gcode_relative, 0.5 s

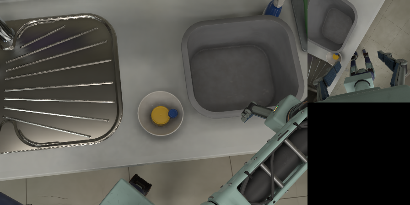R 396 -63 1276, 0 0 -100, 1 -100 0, 129. Camera 137 74 2079, 18 15 -97, 63 -78 0

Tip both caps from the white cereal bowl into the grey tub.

G91 G1 X31.9 Y87.1 Z-40.3 A-1.6 B-0.3 C3.3 S107.6
